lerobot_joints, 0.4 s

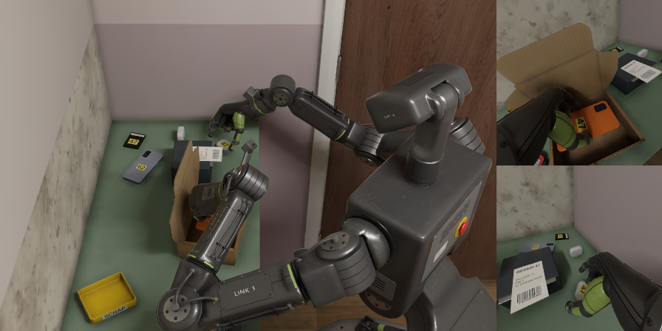R joints 46 16 -27 90 37 -76 48, 609 -61 814, 4 56 -83, 100 -8 -1, 43, tips 15 7 124, 15 87 125, 6 43 74, -10 40 66, -21 39 60. L joints 61 49 -54 137 44 -105 102, 430 171 853, 15 -27 -95, -87 -49 1, 34, tips 15 -12 125, 15 -76 125, 6 -45 63, -10 -43 56, -22 -42 51. Torso joints 262. Base. Camera -320 918 2001, 47 -55 -69, -76 -65 0
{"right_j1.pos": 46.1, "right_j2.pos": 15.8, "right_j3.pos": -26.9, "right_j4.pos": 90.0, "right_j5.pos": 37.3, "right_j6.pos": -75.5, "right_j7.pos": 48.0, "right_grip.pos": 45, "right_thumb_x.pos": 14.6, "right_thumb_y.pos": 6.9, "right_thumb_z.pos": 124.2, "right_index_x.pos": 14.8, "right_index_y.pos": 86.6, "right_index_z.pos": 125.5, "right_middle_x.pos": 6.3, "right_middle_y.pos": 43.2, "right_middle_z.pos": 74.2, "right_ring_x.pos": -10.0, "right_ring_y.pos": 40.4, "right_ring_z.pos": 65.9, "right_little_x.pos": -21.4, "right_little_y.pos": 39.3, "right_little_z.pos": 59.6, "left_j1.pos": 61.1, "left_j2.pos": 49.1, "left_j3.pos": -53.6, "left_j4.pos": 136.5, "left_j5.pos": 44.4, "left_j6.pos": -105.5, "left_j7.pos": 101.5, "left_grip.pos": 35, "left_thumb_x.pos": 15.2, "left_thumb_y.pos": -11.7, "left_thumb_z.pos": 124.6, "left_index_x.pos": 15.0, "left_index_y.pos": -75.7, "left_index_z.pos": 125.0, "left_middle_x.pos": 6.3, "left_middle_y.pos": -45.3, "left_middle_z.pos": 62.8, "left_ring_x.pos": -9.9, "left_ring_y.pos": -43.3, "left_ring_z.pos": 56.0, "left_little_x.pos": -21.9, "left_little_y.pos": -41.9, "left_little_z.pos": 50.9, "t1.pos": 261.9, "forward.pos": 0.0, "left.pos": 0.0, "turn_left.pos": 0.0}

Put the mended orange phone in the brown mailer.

{"right_j1.pos": 46.1, "right_j2.pos": 15.8, "right_j3.pos": -26.9, "right_j4.pos": 90.0, "right_j5.pos": 37.3, "right_j6.pos": -75.5, "right_j7.pos": 48.0, "right_grip.pos": 45, "right_thumb_x.pos": 14.4, "right_thumb_y.pos": 7.4, "right_thumb_z.pos": 124.4, "right_index_x.pos": 14.8, "right_index_y.pos": 86.8, "right_index_z.pos": 125.5, "right_middle_x.pos": 6.3, "right_middle_y.pos": 43.3, "right_middle_z.pos": 73.7, "right_ring_x.pos": -10.1, "right_ring_y.pos": 40.7, "right_ring_z.pos": 66.0, "right_little_x.pos": -21.2, "right_little_y.pos": 39.4, "right_little_z.pos": 59.7, "left_j1.pos": 55.2, "left_j2.pos": 50.8, "left_j3.pos": -56.6, "left_j4.pos": 136.4, "left_j5.pos": 37.6, "left_j6.pos": -100.4, "left_j7.pos": 101.8, "left_grip.pos": 19, "left_thumb_x.pos": 17.1, "left_thumb_y.pos": -33.8, "left_thumb_z.pos": 121.5, "left_index_x.pos": 16.9, "left_index_y.pos": -57.7, "left_index_z.pos": 121.1, "left_middle_x.pos": 6.3, "left_middle_y.pos": -44.6, "left_middle_z.pos": 62.6, "left_ring_x.pos": -10.1, "left_ring_y.pos": -43.5, "left_ring_z.pos": 55.9, "left_little_x.pos": -21.6, "left_little_y.pos": -41.9, "left_little_z.pos": 50.8, "t1.pos": 261.9, "forward.pos": 0.0, "left.pos": -0.1, "turn_left.pos": 0.0}
